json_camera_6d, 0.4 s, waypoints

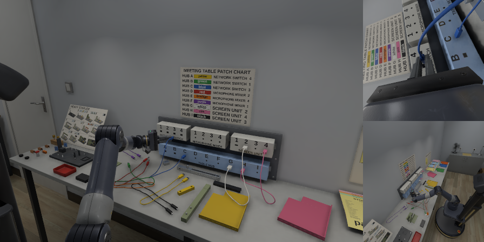R -70 102 1240, 96 -9 25, 1 95 30, 11. Base. Camera 640, -1 -96 -29
{"arm": {"position": [-0.070, 0.102, 1.240], "rotation": [0.268, 0.286, -0.920, 0.009, 0.954, 0.299], "gripper": 0.011}, "base": [0.000, 0.000, 0.000]}

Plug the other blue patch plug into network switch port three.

{"arm": {"position": [-0.072, 0.097, 1.242], "rotation": [0.271, 0.287, -0.919, 0.008, 0.954, 0.300], "gripper": 0.000}, "base": [0.000, 0.001, 0.000]}
